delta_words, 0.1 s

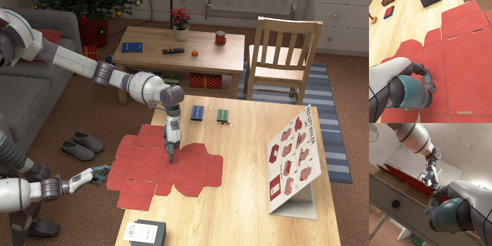R -329 1476 1318, 80 57 18, 55 -82 14, 0, tips 44 96 117, 40 136 149, 7 50 80. L -41 1354 1440, -9 96 26, -29 -27 92, 0, tips 44 -96 117, 40 -134 150, 7 -50 80. Base. Camera 2161, 1 64 76, 100 -2 0

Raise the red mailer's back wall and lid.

R right 8 up 38 tipaway 0t500500501i500500501m500500500 L left 1 down 11 away 2 tipaway 2 tipleft 1t501499500i500497499m500500500 B500500500
